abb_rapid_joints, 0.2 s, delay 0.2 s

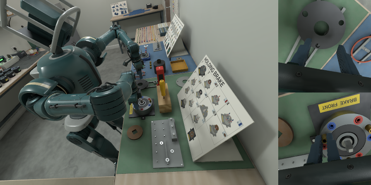R joints 100 13 -112 116 -89 68 -85, 317 -5 70, -1 0 -100, -11 99 0, 10. L joints 101 80 -113 138 -98 81 -95, 296 290 88, 0 0 -100, -44 90 0, 53. Torso joints 419. Base. Camera 526 -527 637, -24 73 -64, 97 14 -20
T_ROB_R: MoveAbsJ [100.4,13.3,-111.9,116.4,-89.0,68.1,-85.4], vmax, fine, tool0;
T_ROB_R: g_MoveTo 10.4;
T_ROB_L: MoveAbsJ [101.1,79.6,-113.0,137.7,-97.5,80.5,-95.4], vmax, fine, tool0;
T_ROB_L: g_MoveTo 52.9;
Set_torso [418.6];
Set_base [0.0,0.0,0.0];

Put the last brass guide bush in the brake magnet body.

T_ROB_R: MoveAbsJ [100.0,13.1,-112.2,116.3,-89.4,67.9,-85.3], vmax, fine, tool0;
T_ROB_R: g_MoveTo 0.0;
T_ROB_L: MoveAbsJ [97.3,72.3,-113.9,136.7,-100.9,76.9,-88.4], vmax, fine, tool0;
